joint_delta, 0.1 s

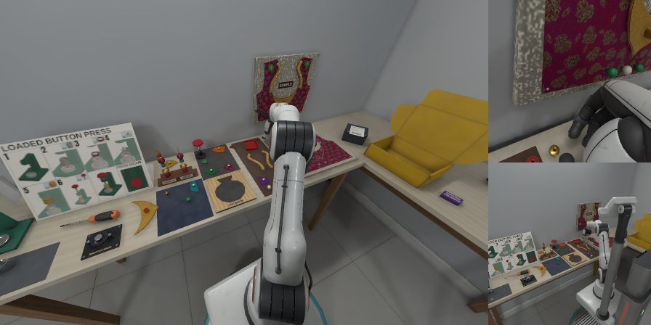R joints 34 37 73 -5 32 15, 757 -418 31, 27 15 -95, 59 -80 4, 12, tips 24 43 154, 25 91 157, 9 62 105, -14 57 94, -31 56 84. Torso joints 340. Base. Camera 17 117 595, 67 -34 -66, -45 -89 0

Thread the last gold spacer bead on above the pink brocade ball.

R498504498499497504501t500500500i499499499m500500500r500500500l500500500
